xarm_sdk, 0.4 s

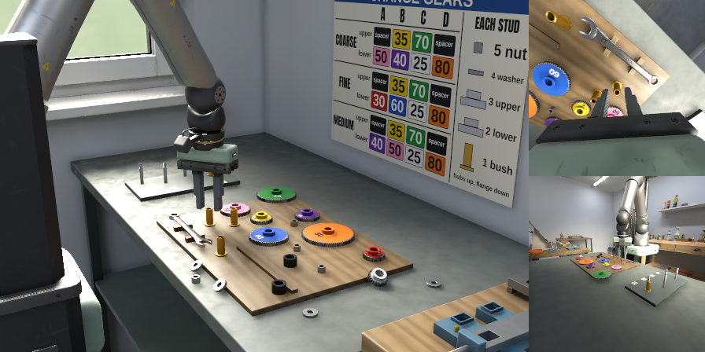R 216 -408 57, 0 1 -100, 75 67 0, 28. Base. Camera -875 54 506, 84 -45 -32, -48 -88 -1
arm.set_servo_cartesian([215.6, -407.5, 57.0, 179.8, -0.2, 131.8])
arm.set_gripper_position(214)
base.move(0.0, 0.0, 0.0)

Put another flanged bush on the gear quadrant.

arm.set_servo_cartesian([215.4, -407.7, 35.8, 179.6, -0.1, 131.8])
